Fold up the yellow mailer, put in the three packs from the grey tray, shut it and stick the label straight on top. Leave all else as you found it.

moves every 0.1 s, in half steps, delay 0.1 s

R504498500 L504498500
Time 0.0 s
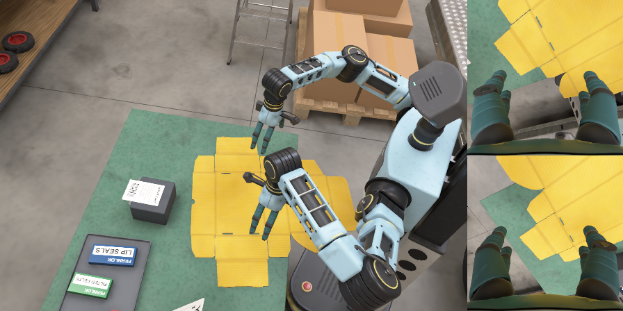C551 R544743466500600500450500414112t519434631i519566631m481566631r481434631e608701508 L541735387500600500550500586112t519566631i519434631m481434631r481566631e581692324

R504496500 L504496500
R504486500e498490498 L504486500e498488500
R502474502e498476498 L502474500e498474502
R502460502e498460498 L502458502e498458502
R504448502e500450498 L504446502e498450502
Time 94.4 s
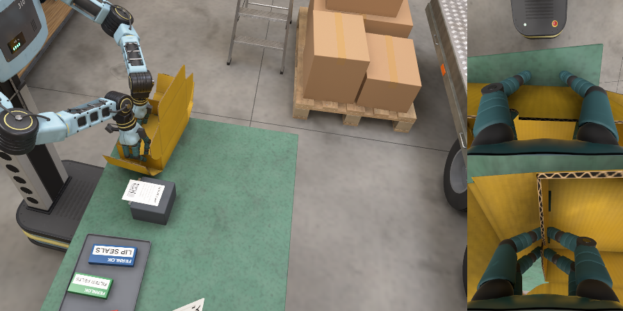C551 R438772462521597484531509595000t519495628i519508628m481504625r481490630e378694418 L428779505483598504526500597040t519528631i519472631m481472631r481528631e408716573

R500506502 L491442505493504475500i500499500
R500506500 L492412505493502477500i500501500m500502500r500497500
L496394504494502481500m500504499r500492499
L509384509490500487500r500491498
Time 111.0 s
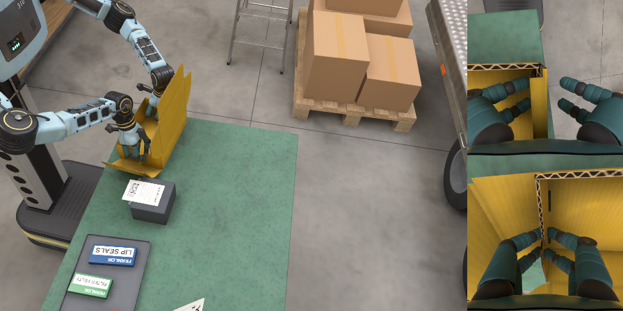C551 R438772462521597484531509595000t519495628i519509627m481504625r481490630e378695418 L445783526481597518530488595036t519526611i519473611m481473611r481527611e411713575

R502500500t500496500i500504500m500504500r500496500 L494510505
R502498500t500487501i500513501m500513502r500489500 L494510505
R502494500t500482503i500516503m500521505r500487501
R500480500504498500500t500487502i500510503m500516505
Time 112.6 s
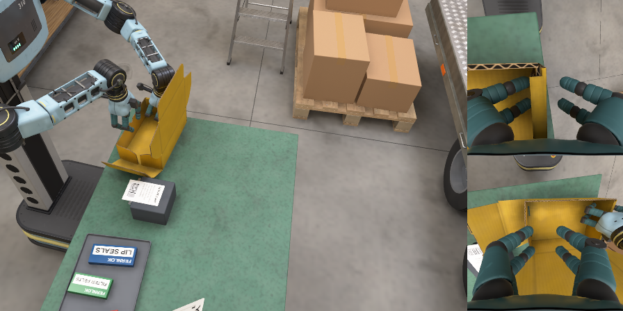C551 R432739473506599515526484595034t519475631i519525631m481525631r481475631e374683410 L444783526480596519530487595036t519526611i519473611m481473611r481527611e411713575

hold
R500500502
hold
Rt500497501i500503501m500502501r500497501
Rt500488503i500513503m500512503r500488503
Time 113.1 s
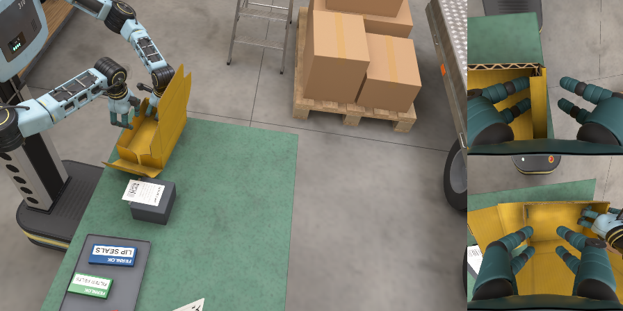C551 R431738473505599516526483595034t519475631i519525631m481525631r481475631e375683411 L444783526480596519530487595036t519526611i519473611m481473611r481527611e411713575

Rt500474503i500527503m500526503r500474503
Rt500468500i500535500m500534500r500466500
Rt500472497i500529497m500530497r500470497
Rt500484496
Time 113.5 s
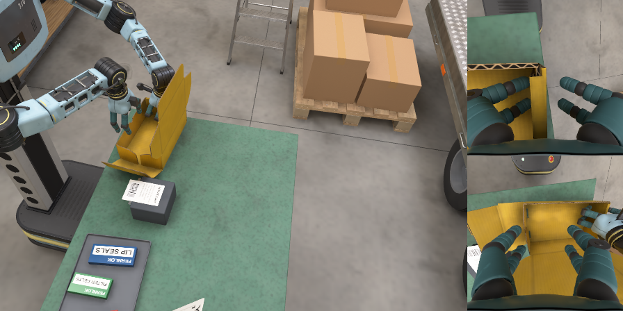C551 R431738473505599516526483595082t519450635i519548635m481548635r481453635e375683411 L444783526480596519530487595036t519526611i519473611m481473611r481527611e411713575

hold
hold
hold
R493502477506500499500t500512500i500488500m500488499r500512500
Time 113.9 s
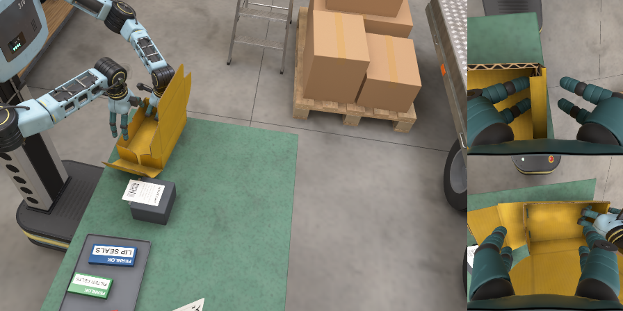C551 R431738473505599516526483595112t519434631i519565631m481566632r481434631e375683411 L444783526480596519530487595036t519526611i519473611m481473611r481527611e411713575

R486506451512500499500
R477510420518500496500t500511500i500489500r500511500
R471514401522500496500t500511499i500490499m500489499r500510499
R467516387524500495500t500512496i500489498m500488498r500511499
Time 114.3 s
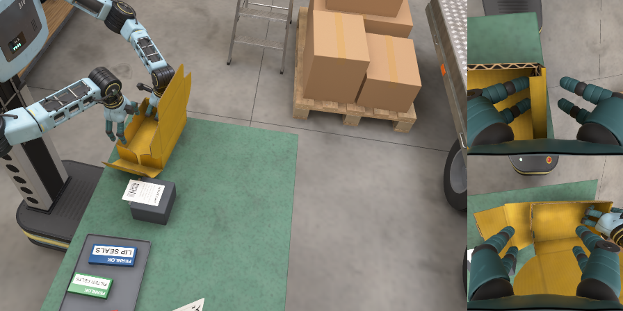C551 R429739465506597523526476594089t519448631i519553631m481554631r481447632e368684405 L444783526480596519530487594036t519526611i519473611m481473611r481527611e411713575

R466516381526500495500t500512490i500489493m500487493r500511494
R466520379526500495500t500517483i500486486m500485486r500513487
R464522379526502495500t500514485i500484483m500484483r500516483
R466528379526502495500t500510490i500487486m500487486r500513485
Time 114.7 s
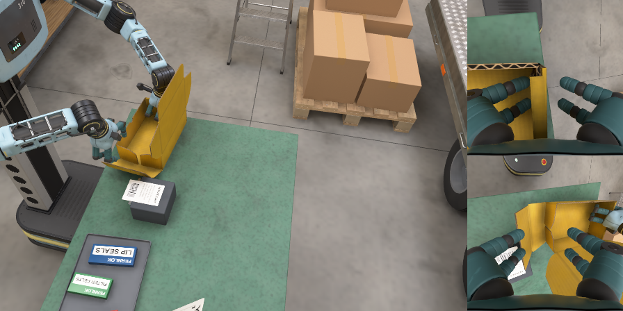C551 R423742445509592537525462589054t518467618i519537622m481537622r481462623e351686395 L444783526480596519530487595036t519526611i519473611m481473611r481527611e411713575

R467536383526500495500t500503496i500495494m500495494r500506493
R470556395523500493500t500501498i500497496m500497496r500504495
R476576414519500494500t500501499i500498499m500498499r500502499e473510497
R486598451513502494500t500505498i500492497m500492497r500508497e496522502
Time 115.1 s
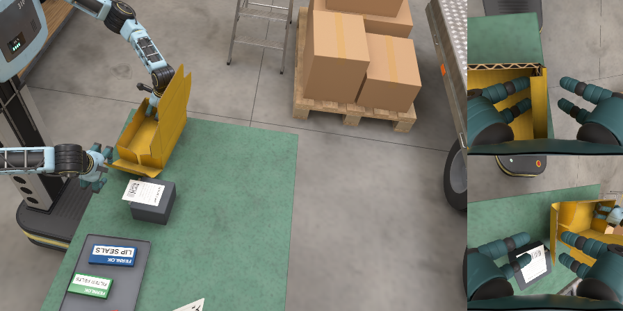C551 R418749426512585551524448582038t519473611i519528612m481527612r481472612e338686392 L444783526479596519530487595036t519526611i519473611m481473611r481527611e411713575

R497606492510500497500t500502499i500498499m500498499r500502499e519534510
R511582543t500499500i500501499m500501499r500499499e527530511
R522546584502500500500t500497501m500503500
R528510606
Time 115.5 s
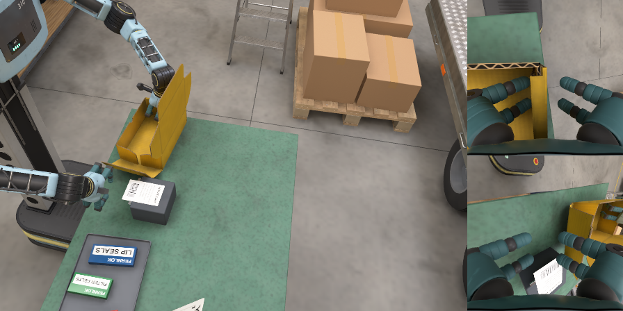C551 R418764425514582556523442578034t519475610i519525611m481525610r481475611e339690393 L444783526480596519530487595036t519526611i519473611m481473611r481527611e411713575

R530488609
R530472601
R527462596
R524460592
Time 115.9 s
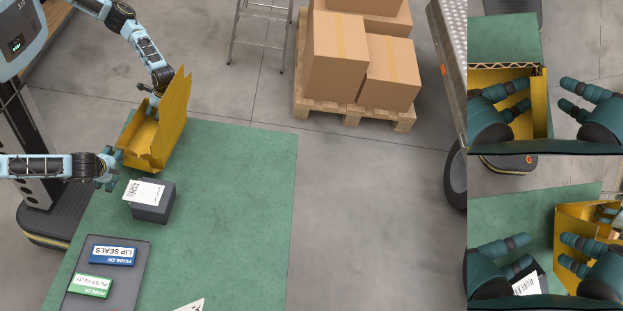C551 R423763443514582556523443578037t519474611i519526611m481526611r481473611e345692395 L444783526480596519530487595036t519526611i519473611m481473611r481527611e411713575

R524466592
R526480592e546504519
R526496590e549508523
R523516580e549514527
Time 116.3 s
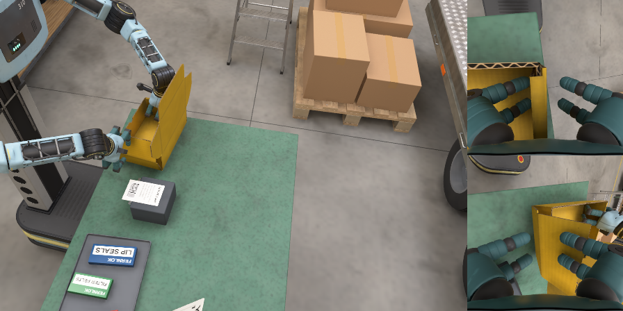C551 R427758458514582556523443579037t519474611i519526611m481526610r481473611e351693397 L444783526480596519530487595036t519526611i519473611m481473611r481527611e411713575

R518532568
R514544549m500501501
R508550531
R504550516
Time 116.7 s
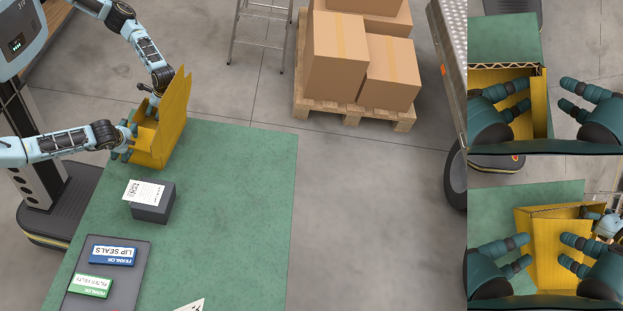C551 R430763469514582556523442578037t519474611i519526611m481526610r481473611e358696401 L444783526480596519530487595036t519526611i519473611m481473611r481527611e411713575

R501548506498500500500
R500542502484500504500
R500536500471500509500
R500532502459500513500
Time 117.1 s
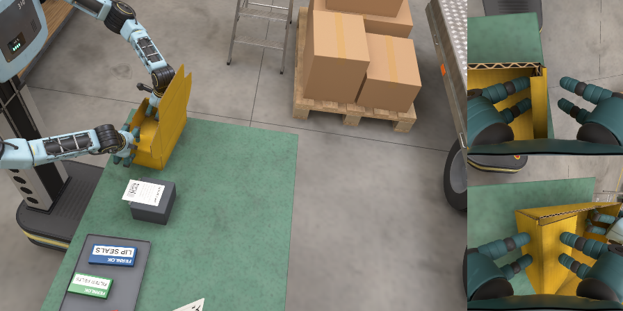C551 R430770469513584553523446580037t519474611i519526611m481527611r481474611e360699404 L444783526479596519530487595036t519526611i519473611m481473611r481527611e411713575

R500532502453500513500
R500532502451500514500e559484540
R500530500451498514500
R500528500453498511500
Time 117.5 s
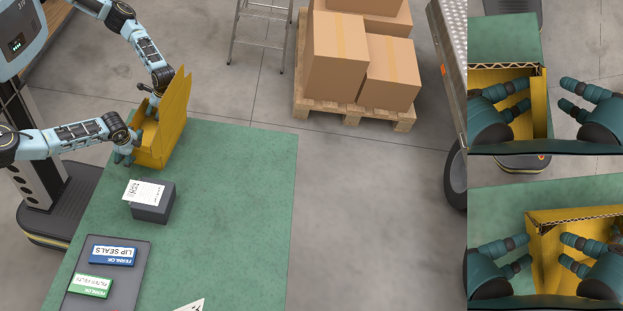C551 R430776469506595530527469591037t519474611i519526611m481527611r481474611e368698409 L444783526480596519530487595036t519526611i519473611m481473611r481527611e411713575

R502526498457498513500
R499522492466498518500i500501501
R494518487475498527500
R492512483483498532500
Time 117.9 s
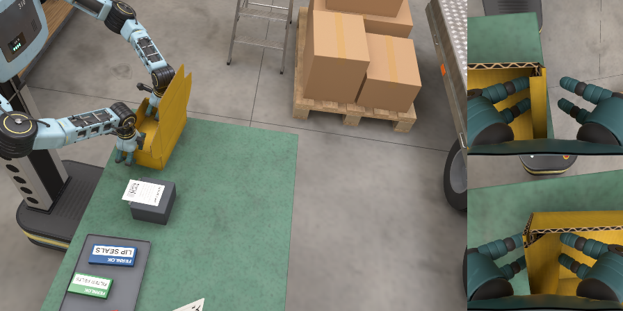C551 R430780468497600508527493596037t519474611i519527611m481527611r481474611e376696417 L444783526480596519530487594036t519526611i519473611m481473611r481527611e411713575

R488508483490498533500
R488506485494498533500
R486504485495498531500i500499499
R489504489498498522500m500499499
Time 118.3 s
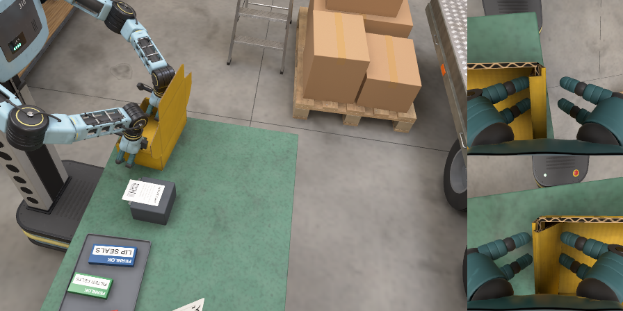C551 R428781466479598502526504597038t519474611i519527612m481527611r481474611e381698424 L444783526480596519530487594036t519526611i519473611m481473611r481527611e411713575

R491502493
hold
hold
hold
hold
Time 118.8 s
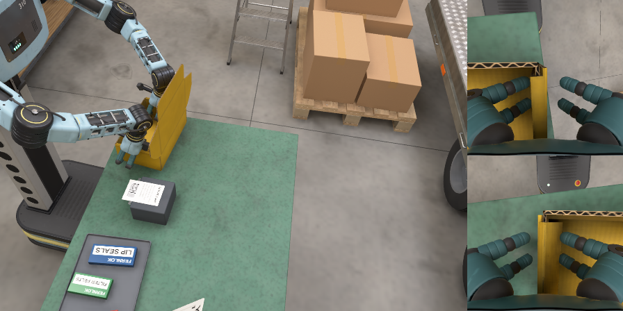C551 R427781465472596501525506597037t519474611i519526611m481527611r481474611e383698427 L444783526480596519530487594036t519526611i519473611m481473611r481527611e411713575

R494502499500502500500t500503498i500497498m500499500r500503498
R490502499500504500500m500499500
Rt500504499i500500499m500499500r500504499
Rt500505500i500501501m500499500r500505500
Rt500505500m500499500r500505500
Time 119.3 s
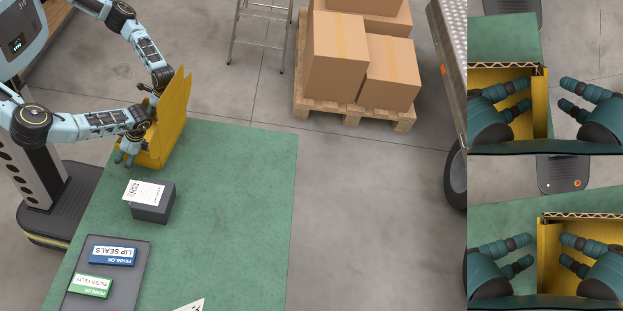C551 R426781465472596501526506596033t518477609i519525610m481527611r481476609e382698426 L444783526480596519530487594036t519526611i519473611m481473611r481527611e411713575

Rt500505500m500499500r500505500
Rt500505500m500499500r500505500
Rt500505500m500499500r500505500
Rt500505500m500499500r500505500
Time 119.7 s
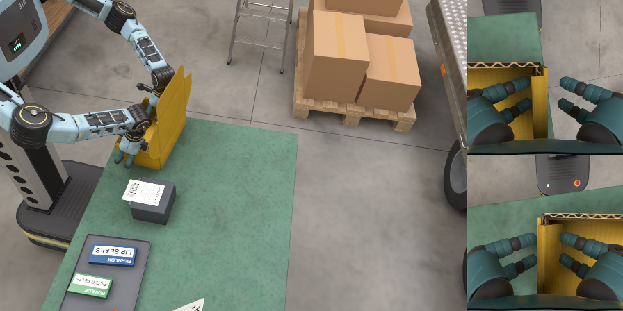C551 R426781465472596502526506596027t519483609i519526611m481527612r481482609e382698426 L444783526480596520530487594036t519526611i519473611m481473611r481527611e411713575

Rt500505500m500499500r500505500
Rt500505500m500499500r500505500
Rt500505500m500499500r500505500
Rt500505500m500499500r500505500
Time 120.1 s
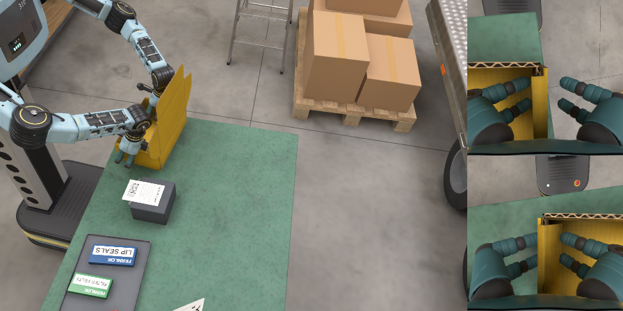C551 R426781465472596502526506596021t519489609i519526611m481528612r481488609e382698426 L444783526480596520530487594036t519526611i519473611m481473611r481527611e411713575

Rt500499500r500505500
Rt500505495i500489495m500489495r500508494
Rt500510490i500480487m500478487r500514486
R498506500t500514487i500475481m500472480r500519479
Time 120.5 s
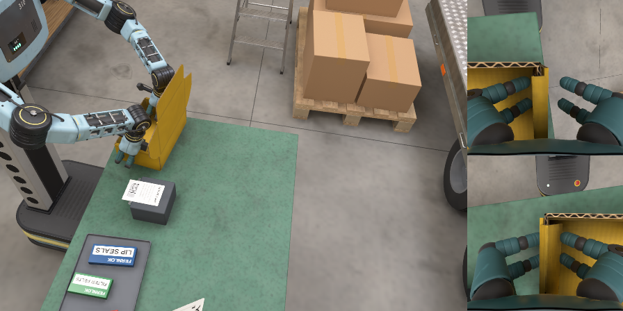C551 R426781465472596502526506596018t519492609i519525610m481527612r481492610e382698426 L444783526480596519530487594036t519526611i519473611m481473611r481527611e411713575

R498506500t500511490i500479484m500476483r500517482
R500508504t500509493i500484489m500484489r500515485
R501508506m500487491r500513488
R501512506t500507495r500513487
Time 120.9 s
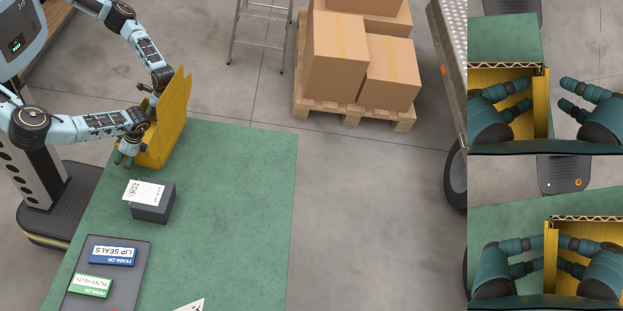C551 R425782464472596501526507596003t519497604i519516607m481516608r481496605e382699426 L444783526480596520530487594036t519526611i519473611m481473611r481527611e411713575

R501516506m500487490
R501520506
R501522506t500508493i500486488m500486488
hold
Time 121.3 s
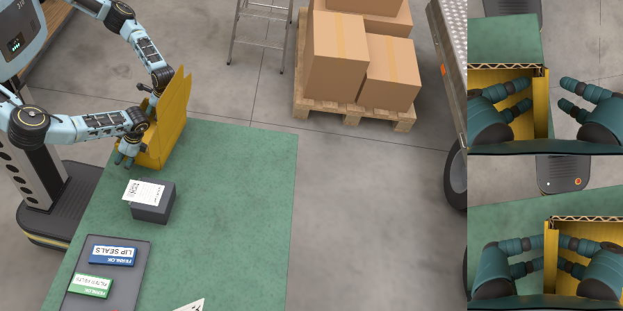C551 R425782464473596501527506596003t519497604i519516607m481516608r481496605e382699426 L444783526479596520530487594036t519526611i519473611m481473611r481527611e411713574

R501522506
hold
hold
Rt500490506i500487493m500487491r500488508
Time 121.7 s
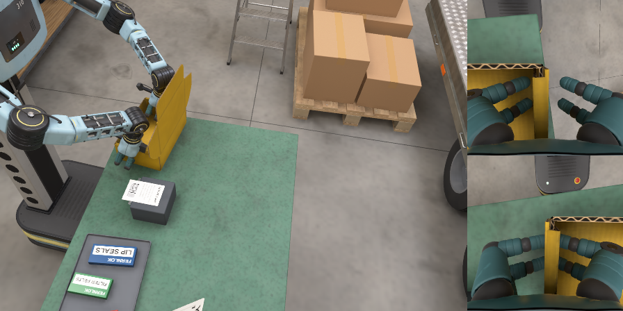C551 R425782464474597502527505596003t519497603i519516606m481515608r481496605e381699425 L444783526479596520530487594036t519526611i519473611m481473611r481527611e411713574

Rt500478514
Rt500476513r500487508
Rt500483510r500494506
Rt500494508r500500504
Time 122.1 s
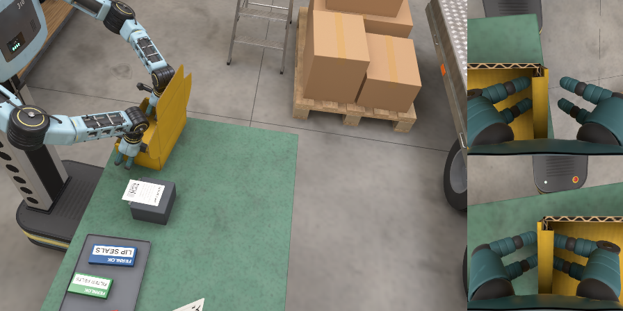C551 R426783465475597504528504596017t519478616i519512606m481511607r481486612e381700425 L444783526479596520530487594036t519526611i519473611m481473611r481527611e411713574

Rt500499508r500503504
Rt500499506r500502503
hold
hold
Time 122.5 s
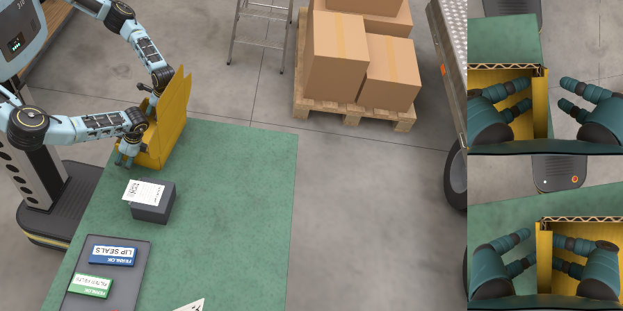C551 R426783465476597504528503596024t519471625i519511606m481511607r481486617e381700425 L444783526479596520530487594036t519526611i519473611m481473611r481527611e411713574

R500512498498498504500t500501500i500496497m500496497r500499502
R500508502500500502500t500501499i500500499m500499500r500500499
R500504502500500502500t500499504i500502500m500502500r500498499
R500498502t500496506i500504500m500504500r500495498
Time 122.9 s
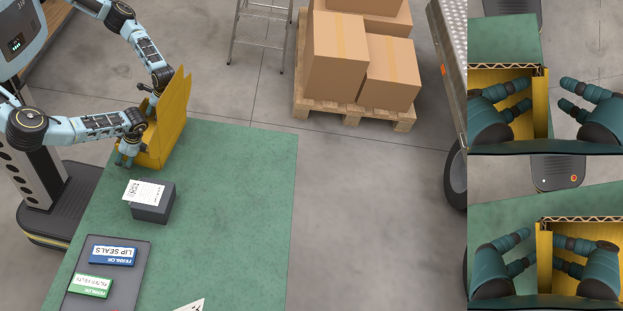C551 R426783465477597505529502596024t519471626i519512606m481512607r481486618e381700424 L444783526479596520530487594036t519526611i519473611m481473611r481527611e411713574

R498492502t500487506i500514504m500515503r500485496
R498488502t500475504i500529522m500534522r500471508
R498484500t500469499i500526523m500526522r500476514
R500478500t500481498m500515515r500486513e502486496
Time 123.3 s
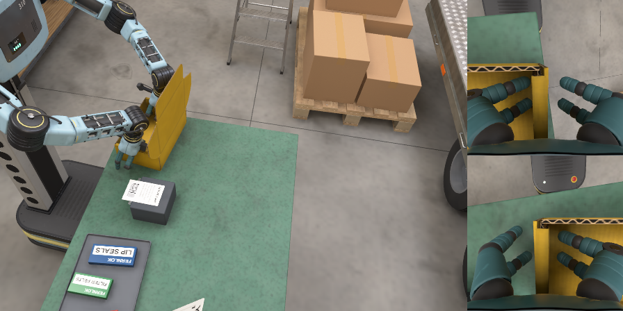C551 R426781466476597504528503596062t519452633i519531620m481531620r481466621e381699424 L444783526480596519530487594036t519526611i519473611m481473611r481527611e411713575

R498484500t500498498i500508506m500514508r500493507e504486498
R498486504t500508500m500513505r500498503
Rt500511500i500502501m500510503
R500494502t500510500m500501500
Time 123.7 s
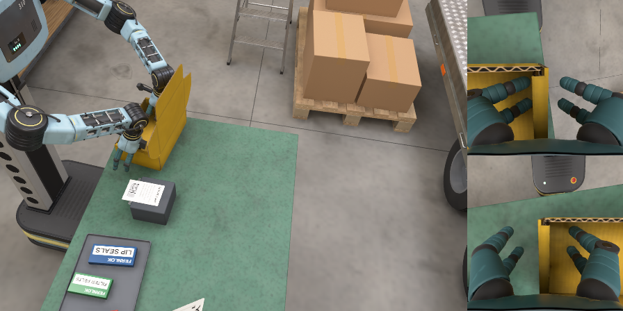C551 R426778465475597504528503596081t519446631i519543630m481546632r481456630e381697423 L444783526480596519530487594036t519526611i519473611m481473611r481527611e411713575

R500498500500500500500t500508500m500497499
Rm500496499
hold
hold
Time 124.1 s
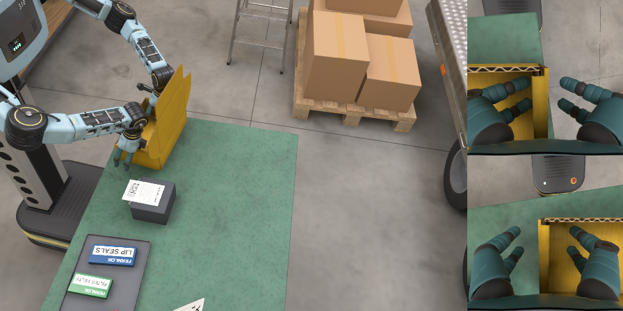C551 R426778465475597504528503596072t519456631i519544631m481544631r481456631e381696423 L444783526480596520530487594036t519526611i519473611m481473611r481527611e411713575

hold
hold
R500500502
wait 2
R498498502500500504500t500507491i500487485m500488485r500513485
R496498502501500506500t500514483i500484482m500486483r500516482
Rt500514483i500487484m500487483r500513484
Rm500494491
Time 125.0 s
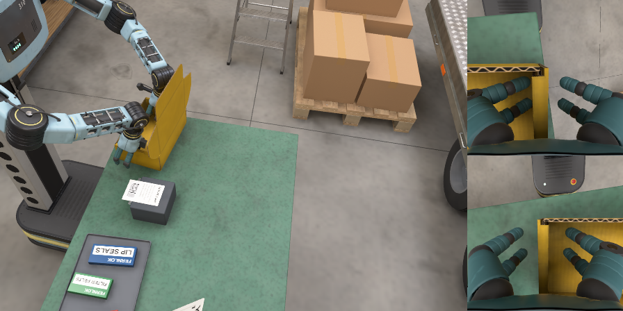C551 R426777466474596505528503596054t519464623i519534621m481534622r481466621e381696423 L444783526480596520530487594036t519526611i519473611m481473611r481527611e411713575

R498502500t500503499i500493497m500492497r500507497
R498506498498498502500t500502497i500498497m500498497r500502497
R497508494494498503500t500506497i500491496m500491496r500509496
R497510494492498503500t500513492i500483490m500483490r500517490
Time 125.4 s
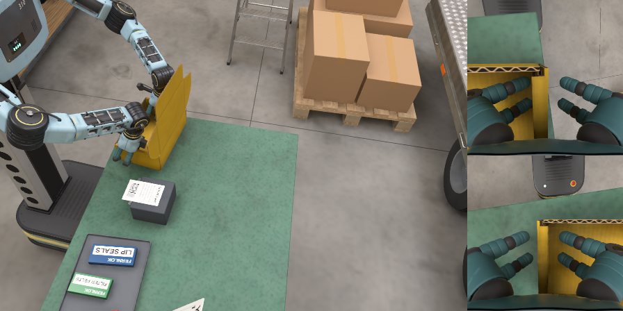C551 R426778466473596505528503596037t519472614i519525613m481526613r481475613e382697424 L444783526480596520530487594036t519526611i519473611m481473611r481527611e411713575

R499512492490498503500t500501499i500499499m500499499r500501499
R497512494492498503500t500495501i500508502m500507502r500492502
R497514490490496503500i500512504m500512504
R497516490490496503500i500507502m500507502
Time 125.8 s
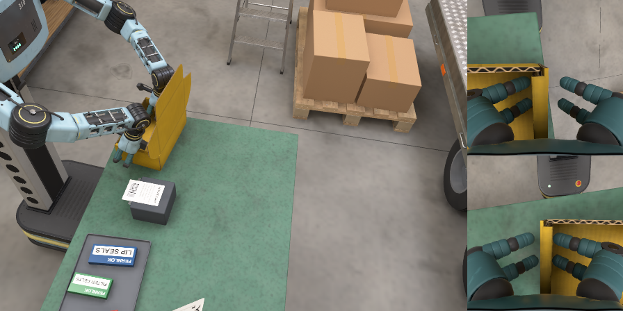C551 R425779464471596500527508596027t519477610i519520609m481520609r481480609e383697426 L444783526480596520530487594036t519526611i519473611m481473611r481527611e411713575

R497518492m500503500
R500520498
R500520500
R500520500
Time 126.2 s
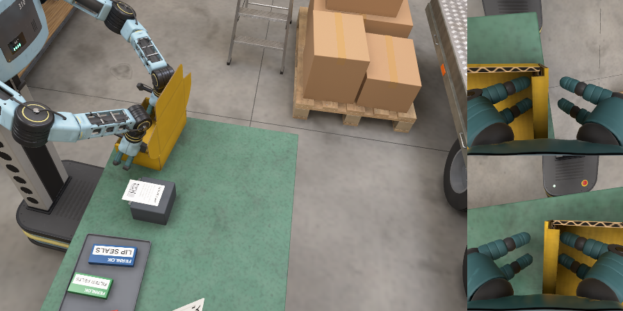C551 R425782463470595495525513596037t519474611i519527611m481527611r481474611e383698428 L444783526480596520530487594036t519526611i519473611m481473611r481527611e411713575

R498524498
R498526498
R496526498
R494528499499500506500
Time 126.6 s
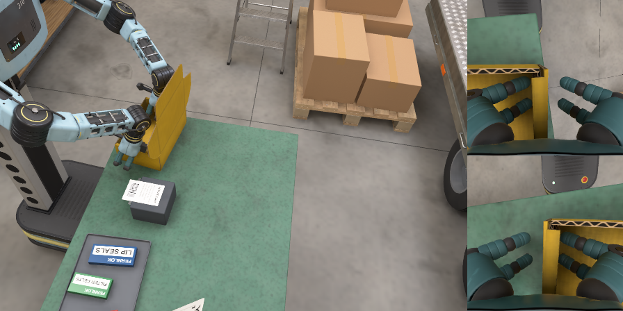C551 R425783463473596495525512596037t519474611i519527611m481527611r481474611e383699427 L444783526479596520530487594036t519526611i519473611m481473611r481527611e411713574

R494526499
hold
hold
hold
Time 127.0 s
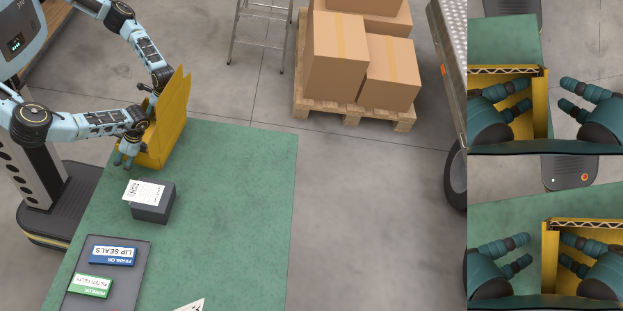C551 R426783463474597495526512596037t519474611i519527611m481527611r481474611e383699427 L444783526479596520530487594036t519526611i519473611m481473611r481527611e411713574

R492510499 L498506502502502504500
R492496499 L498500502502504504500
R494484499 L500486502
R494470501 L498472502502502502500
R494450505500500498500 L494450499498500496500
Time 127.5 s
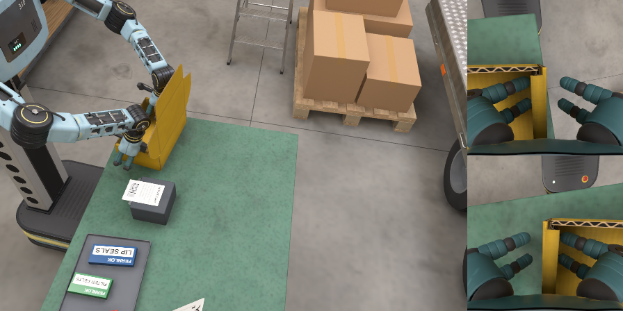C551 R425782463472596495525512596037t519474611i519527611m481527611r481474611e383698427 L444782526479596520532487594036t519526611i519473611m481473611r481527611e411713575

R495430509500502486500e492458465 L489432495491500489500
R499414508503502473500 L493414493482498480500
R509402505506504467500 L503404492477498474500e507472562
R519400494508502463500 L519398494473498473500
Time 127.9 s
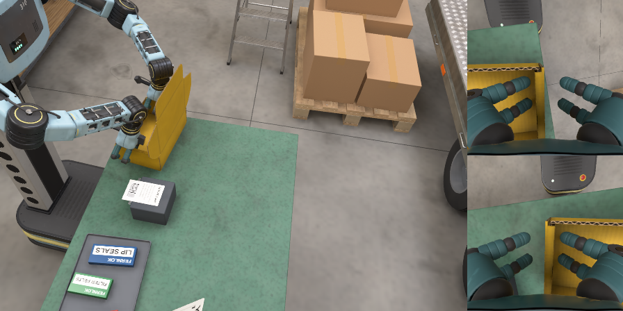C551 R426772464478598495527510596037t519474611i519527611m481527611r481474611e381693421 L444772525484597516531489594036t519526611i519473611m481473611r481527611e412711581

R526402481510502463500 L532400500471498473500
R519410470510502467500 L532408515471498479500
R506420465509500475500 L525420525476500485500
R497446474506500485500 L515446523485500492500
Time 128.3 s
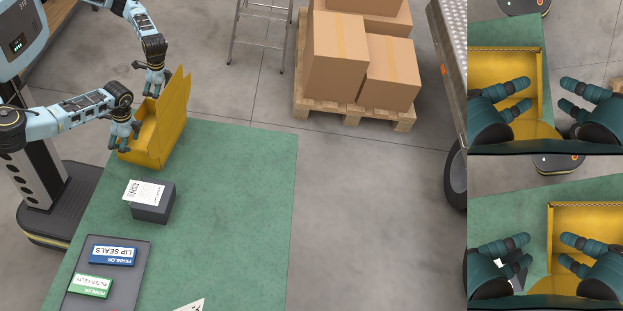C551 R430756462500600501529499596037t519474611i519527611m481527611r481473611e374685411 L449756525500600500529500596036t519526611i519473611m481473611r481527611e412706592

R496472486
R500494496502500498500 L500492504498500498500
hold
hold
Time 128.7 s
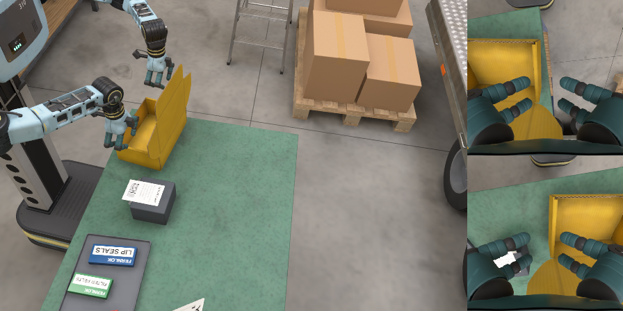C551 R430749458506600504529495596037t519474611i519527611m481527611r481473611e370682406 L451749528504600494529505595036t519526611i519473611m481473611r481527611e411704597

R496500500
Lt500502502i500498502m500498502r500502502
Lt500511511i500490511m500490511r500510511
Lt500524519i500476519m500476519r500525519
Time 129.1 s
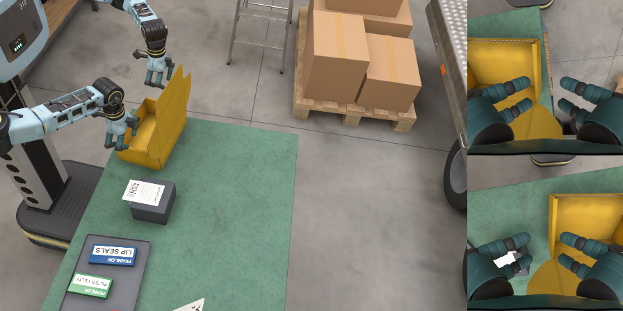C551 R430749458507600504529494596037t519474611i519527611m481527611r481473611e370682406 L451749527504600494529505595037t519527611i519473611m481473611r481527611e411704597

Lt500531517i500467517m500467517r500533517
Lt500525509i500472510m500472510r500528510
Li500482502m500482502r500517502
Lt500507500i500492500
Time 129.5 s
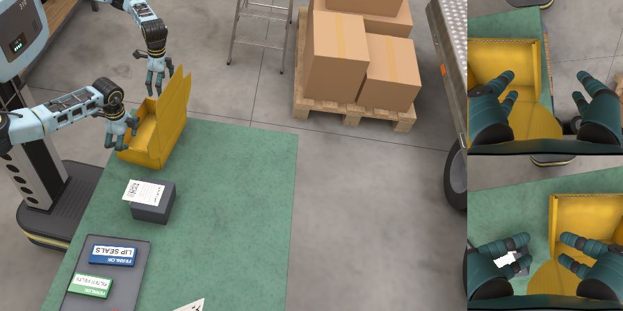C551 R430749458506600504529494596037t519474611i519527611m481527611r481473611e370682406 L451749527504600494529505595101t519559631i519442631m481442631r481558631e411704597

hold
Lm500499500
Rt500498502i500501502m500502502r500498502 Lr500501500
Rt500489511i500510511m500510511r500490511
Rt500477519i500524519m500525519r500475519
